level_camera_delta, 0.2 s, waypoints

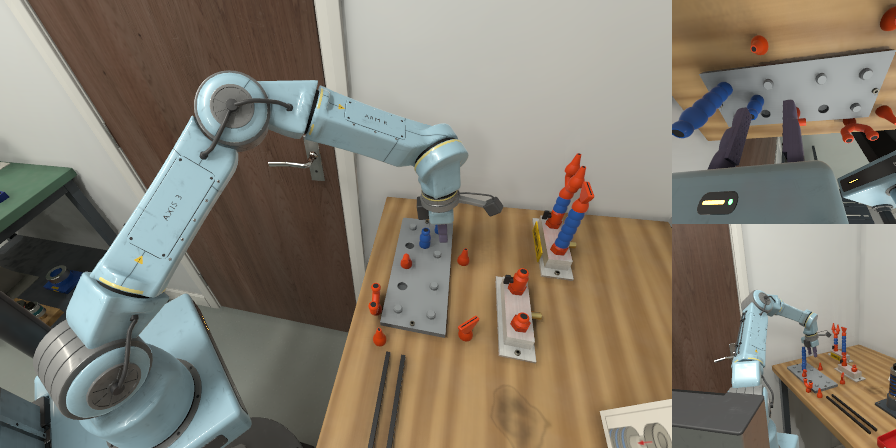R 158 519 486, 15 99 -3, -19 -1 -98, 39. Camera 633, -8 69 72, 99 12 0

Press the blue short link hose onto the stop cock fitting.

R478509538499495497499
